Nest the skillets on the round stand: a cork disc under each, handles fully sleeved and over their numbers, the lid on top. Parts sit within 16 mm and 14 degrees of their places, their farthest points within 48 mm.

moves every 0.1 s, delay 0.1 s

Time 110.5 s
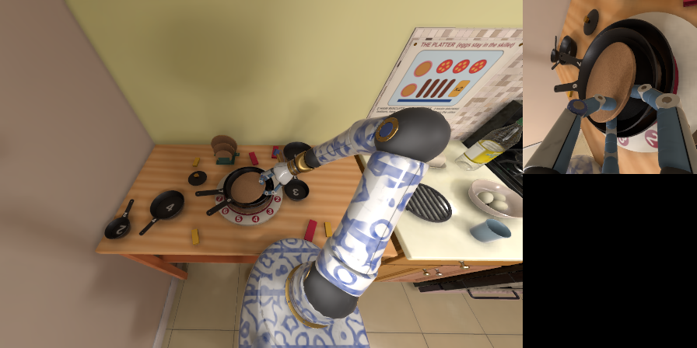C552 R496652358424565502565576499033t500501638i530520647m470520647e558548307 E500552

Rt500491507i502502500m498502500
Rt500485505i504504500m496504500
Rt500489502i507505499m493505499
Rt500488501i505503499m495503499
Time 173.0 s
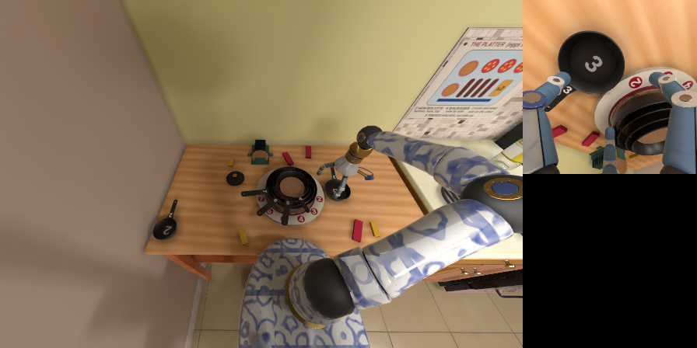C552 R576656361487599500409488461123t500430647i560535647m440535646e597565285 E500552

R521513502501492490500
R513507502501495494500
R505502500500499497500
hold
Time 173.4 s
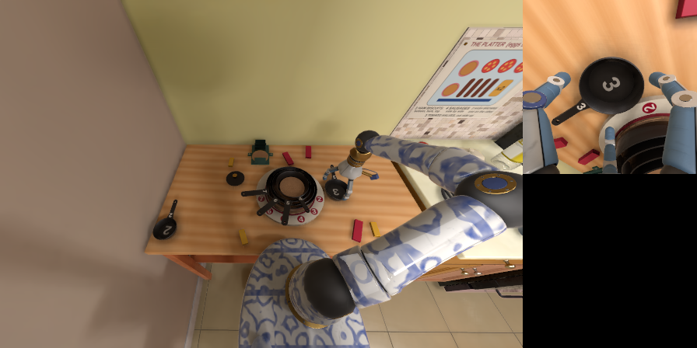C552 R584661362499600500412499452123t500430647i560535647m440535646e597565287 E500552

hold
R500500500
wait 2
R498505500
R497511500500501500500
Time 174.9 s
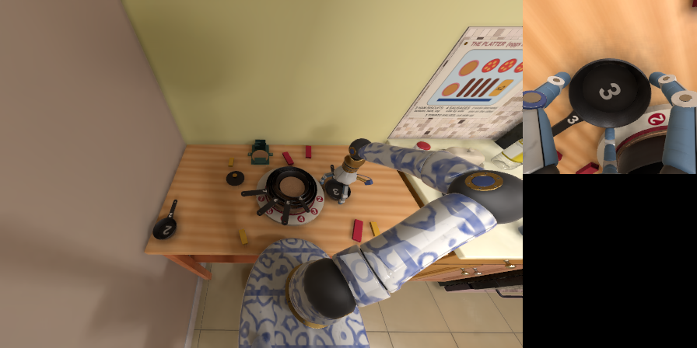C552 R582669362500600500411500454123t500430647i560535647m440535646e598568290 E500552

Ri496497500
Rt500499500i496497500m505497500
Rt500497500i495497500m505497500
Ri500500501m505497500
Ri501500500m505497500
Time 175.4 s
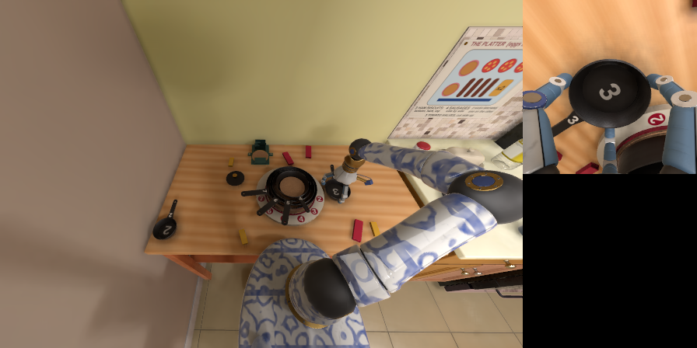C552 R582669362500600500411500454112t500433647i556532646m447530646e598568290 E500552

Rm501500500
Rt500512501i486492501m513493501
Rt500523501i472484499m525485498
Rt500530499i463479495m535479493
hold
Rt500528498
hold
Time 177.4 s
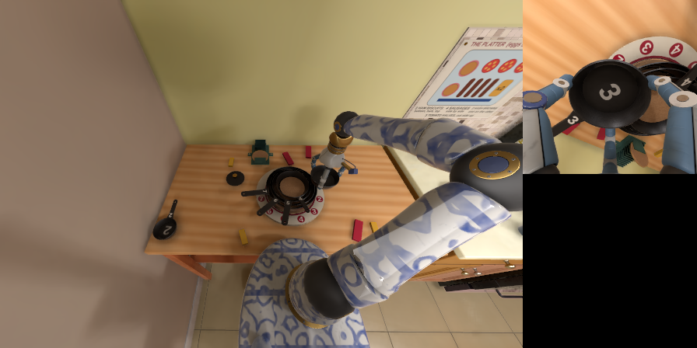C552 R558642360500600500400500497106t500436647i553532647m451529647e581549287 E500552

R461499498500513500500
R470498499500512500500i465478495
R484498499500518501500e489495503
R495498499501527501500e490495499
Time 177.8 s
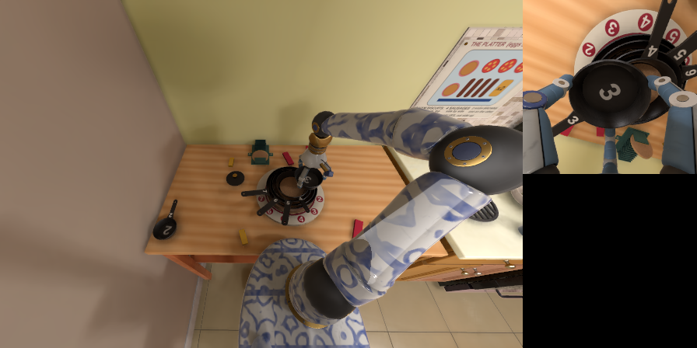C552 R542642360501600500402501519106t500436647i553532647m451529647e571545291 E500552

R500498500501536500500e487492498
R500498500500543500500
R500498500501545501500
R500498500501545500500
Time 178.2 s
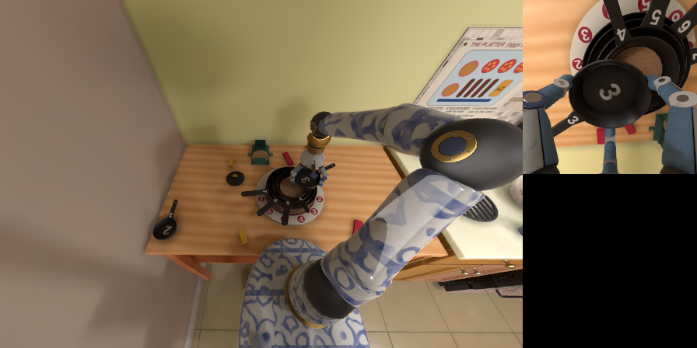C552 R542642360500600500428500569106t500436647i553532647m451529647e566542291 E500552

R500498499500545500500
R500498500500545500500
R501498500501540500500
R499498500501532500500e493498499
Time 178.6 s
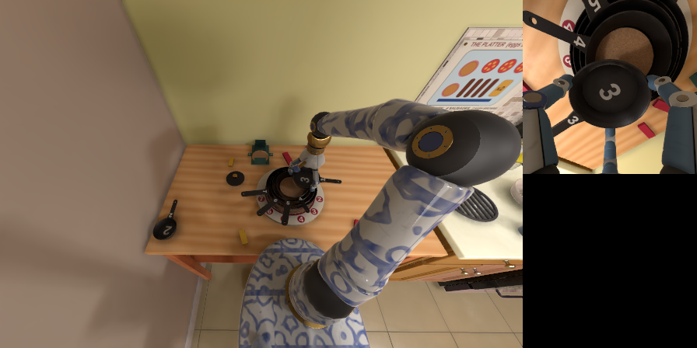C552 R542642360500600500488500599106t500436647i553532647m451529647e558539290 E500552

R488498499500522500500
R477498499500513500500
R470498498500510500500
R471498498500510500500
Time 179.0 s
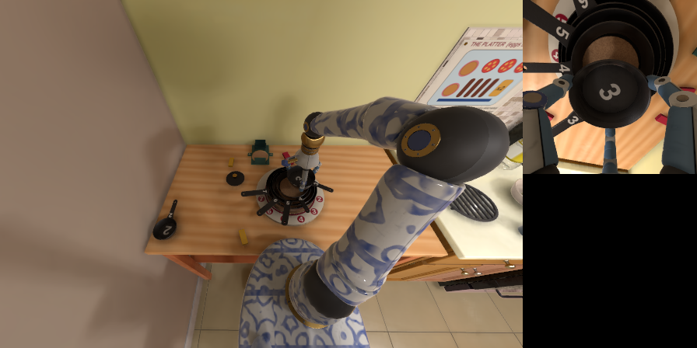C552 R535642359500600501519499598106t500436647i553532647m451529647e554538290 E500552

R482498499500507500500
R493498499
R499498500
hold
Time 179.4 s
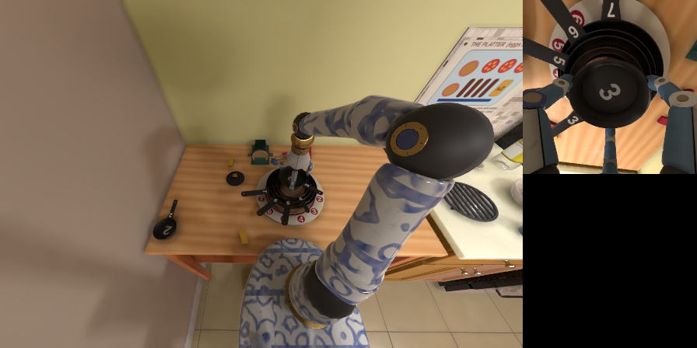C552 R529642359501600501527499596106t500436647i553532647m451529647e550537292 E500552

hold
hold
R500504498
R500510497500501501500
R500513497
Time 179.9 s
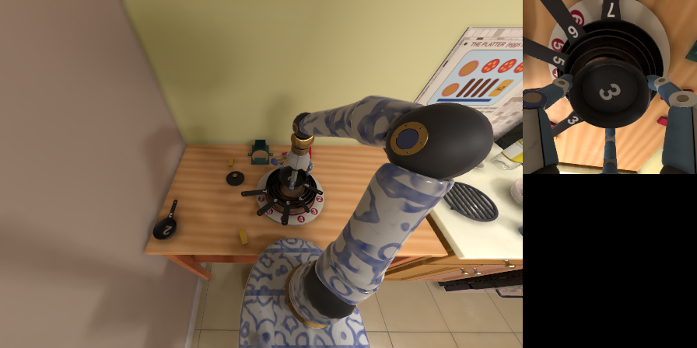C552 R528643359500600501527499596106t500436647i553532647m451529647e551537292 E500552

R501513497499501500500
R500510498
R500506499i466477495m534480493
hold
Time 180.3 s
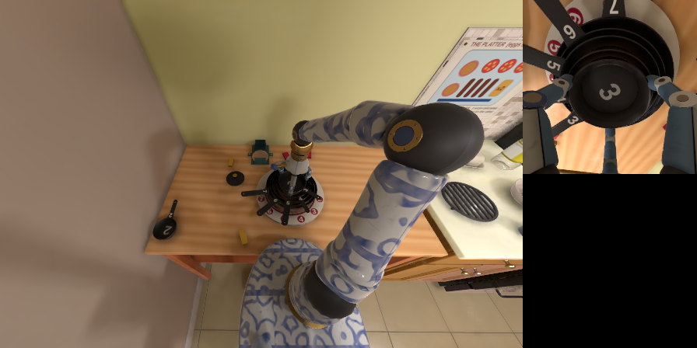C552 R529649358500600500528500596106t500436647i553532647m451529647e552539295 E500552

R500499500
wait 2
R500500500t500521500i474483498m526485496
R500499500t500507501i491494501m509495500
Rt500499500i501500500m499500500
R499498500t500499500i501501500m499501500
Rt500499500i502501500m499501500
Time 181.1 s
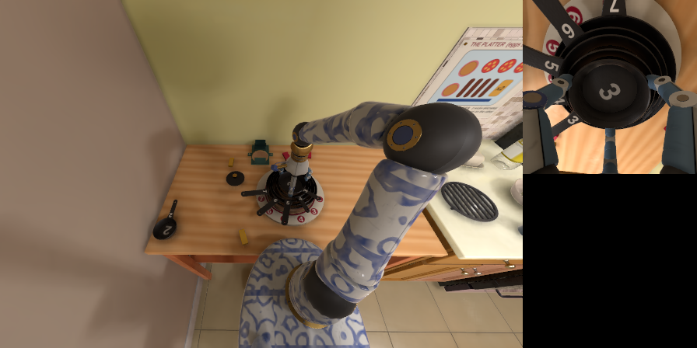C552 R529650358499600500528500596108t500435647i554531647m450530647e552539295 E500552

R499497500t500499500i503502500m499501500
Rt500496500i506503500m495503500
R500498500t500496500i509505500m492504500
Rt500498500
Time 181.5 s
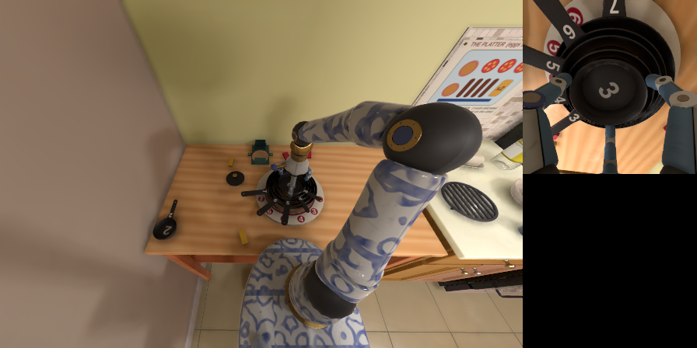C552 R528649358500600500528500596115t500432646i557533647m446532647e552539295 E500552

R501497500t500501500i501500499m496501500
R500492500i498498499m499500500
R500486500
R500483499
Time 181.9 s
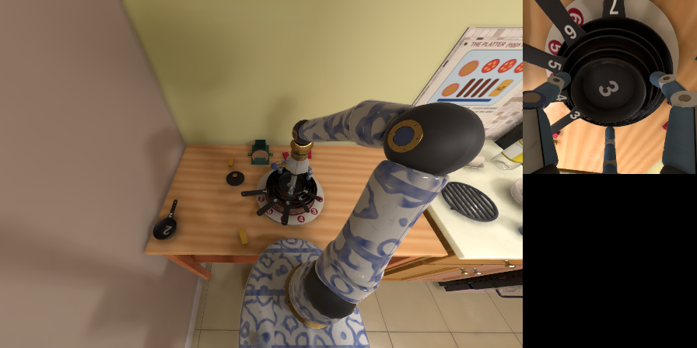C552 R528647358500600500528500596123t500431646i561535647m440535647e551538294 E500552

R500484500
R500491500
R500497500
hold
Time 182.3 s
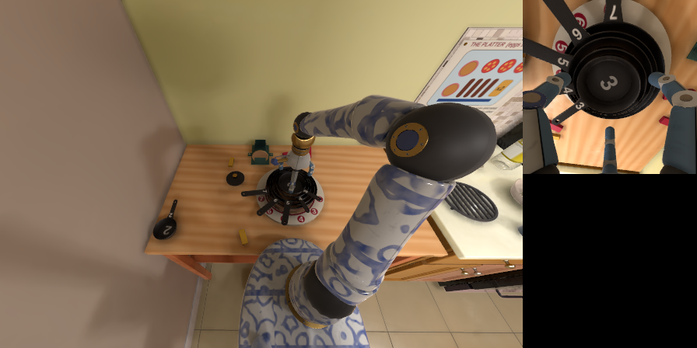C552 R528641358500600500528500596122t500431646i560534646m440535647e550537291 E500552

hold
Rt500517502i485492502m513493502
Rt500522503m515491502
Rt500522502i485492502m515491502
Rt500521500i485492500m515491500
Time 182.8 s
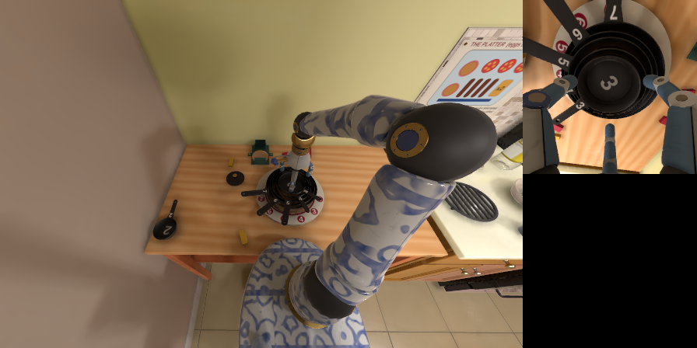C552 R528641358500600500528500596099t500444648i550529648m449530648e550537291 E500552

Rt500520499i486492500m515491499
Rt500517499i487492499m514492498
Rt500515499i489493499m512493499
Rt500515498i489493499m511494499
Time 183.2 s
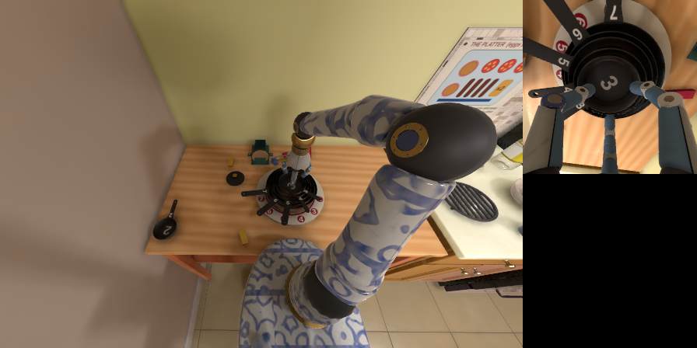C552 R528641358500600500528500596057t500469648i534520648m466520648e550537291 E500552

Ri490494499m510494499
Rt500507499i492495499m508496499
hold
hold
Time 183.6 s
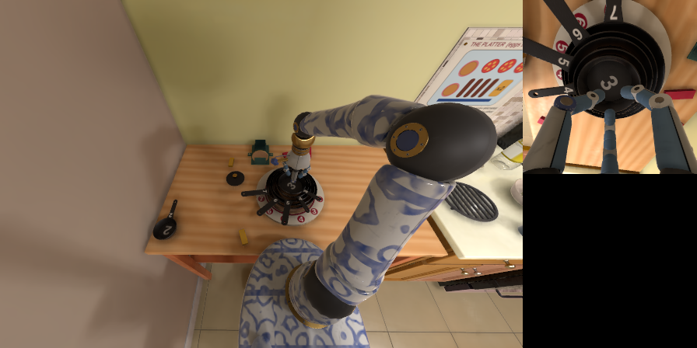C552 R528641358500600500528500596029t500484647i522513647m478513647e550537291 E500552

R495501509502499501500m501499500
R489503520503498503500
R481505532504496505500e511514524
R476507541506494506500e511519531
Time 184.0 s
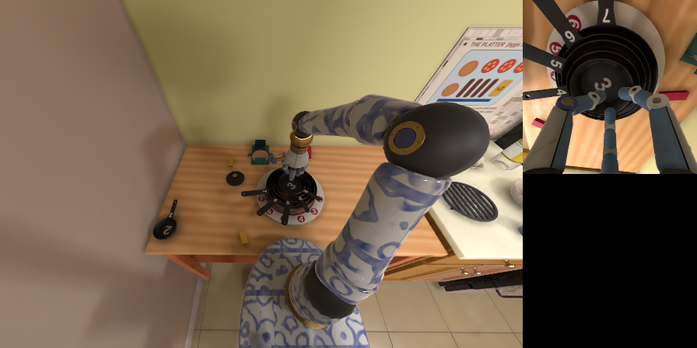C552 R526642362498600502527499596025t500485647i520511647m480512647e551538294 E500552

R474507545507494506500e507520532
R473507545508494506500e504521532
R472507545508494506500
R473507545508494506500
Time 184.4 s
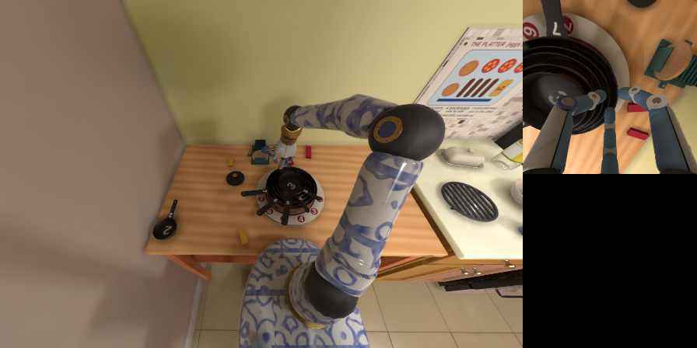C552 R515645381489599510518492598025t500485647i520511647m480511647e554547308 E500552

R473507546508493506500
R474507544508494506500
R478506537507495505500
R484504527506496504500
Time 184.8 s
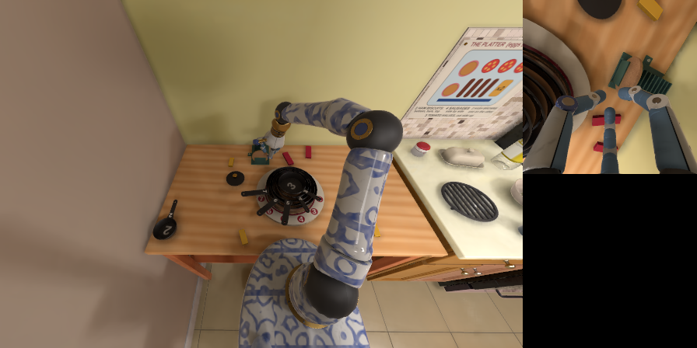C552 R503648400479596518510484598025t500485647i520511647m480511647e552558321 E500552

R491502515
R497500506
R499499501502500500500
R500500500
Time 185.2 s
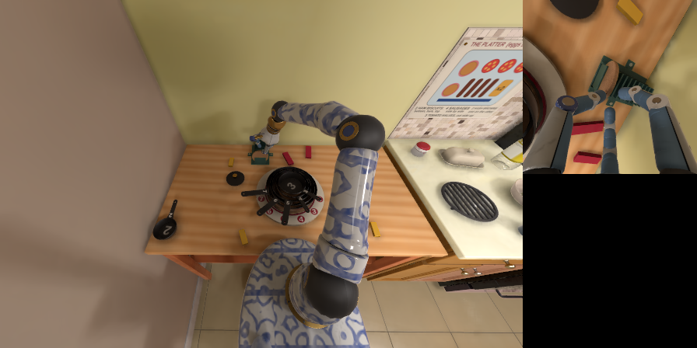C552 R498650408475594522507479598025t500485647i520511647m480511647e551563326 E500552

hold
hold
hold
R499504502500500501500
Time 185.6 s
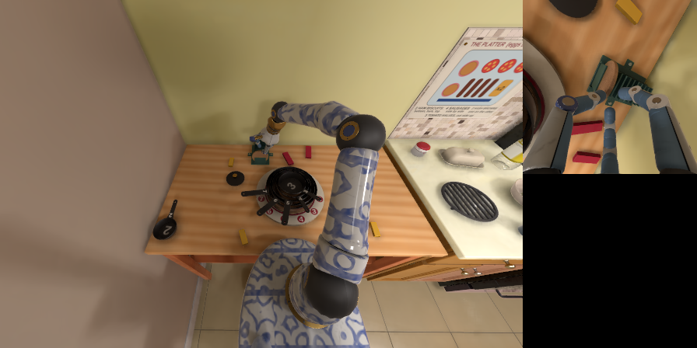C552 R498650408475594523507478597025t500485647i520511647m480511647e551563326 E500552

R498508504
R497512503
R496514501
R496512499
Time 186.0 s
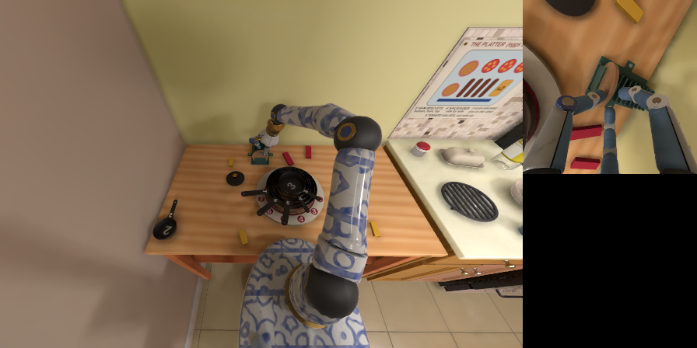C552 R497654409475594523507478597025t500484647i520511647m480511647e551565328 E500552

R498508497
R499504496t500501499
R500501496
R500500497
